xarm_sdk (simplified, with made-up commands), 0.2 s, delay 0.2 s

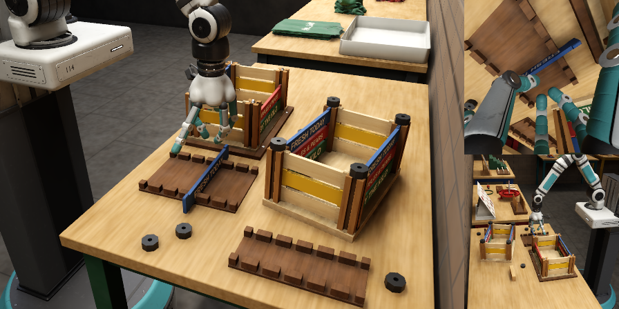R 514 -9 119, 0 1 -100, 100 2 0, 20, tips 0 -18 147, 112 -37 129, 11 15 147, -11 15 147, -113 -37 129. Base. Camera 866 -762 558, -32 80 -51, 93 38 0
arm.set_servo_cartesian([514.1, -8.6, 118.8, 179.9, -0.4, 91.3])
arm.set_gripper_position(109)
arm.move_thumb(0.0, -18.0, 146.9)
arm.move_index(112.5, -36.8, 129.3)
arm.move_middle(10.8, 14.8, 147.0)
arm.move_ring(-10.6, 14.6, 146.8)
arm.move_little(-112.6, -36.6, 129.4)
base.move(0.0, 0.0, 0.0)

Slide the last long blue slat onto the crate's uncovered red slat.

arm.set_servo_cartesian([512.2, -15.0, 94.9, 179.8, -0.1, 91.3])
arm.set_gripper_position(108)
arm.move_index(112.7, -36.9, 129.8)
arm.move_middle(10.8, 14.9, 147.0)
arm.move_ring(-10.7, 14.6, 146.7)
arm.move_little(-112.3, -36.0, 129.8)
base.move(0.1, 0.0, 0.0)
